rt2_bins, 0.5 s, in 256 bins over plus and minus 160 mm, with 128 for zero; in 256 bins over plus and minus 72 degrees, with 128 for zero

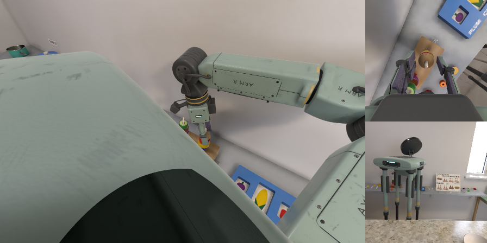R 469 328 130, 18 -14 -97, -64 -77 0, 51. Base. Camera 202 68 550, 40 59 -70, 83 -56 0

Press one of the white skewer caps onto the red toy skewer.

0 128 129 146 128 128 128 144 128 128 128
